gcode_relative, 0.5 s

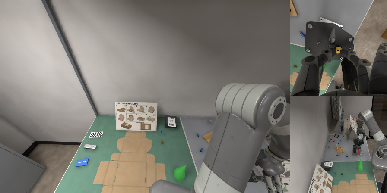R 345 -322 244, -8 1 -100, -85 -52 6, 10, tips 0 -19 175, 30 117 163, 0 14 177, -30 120 161. Base. Camera 22 181 903, 75 22 -62, 28 -96 0

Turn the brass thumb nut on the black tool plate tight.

G91 G1 X0.5 Y1.1 Z0.8 A-9.2 B-5.0 C-57.7 S0.0
M100 (thumb) 0.0 2.9 -1.2
M100 (index) 0.0 -6.4 4.7
M100 (middle) 0.0 -4.8 -1.6
M100 (ring) 0.0 -10.5 7.6
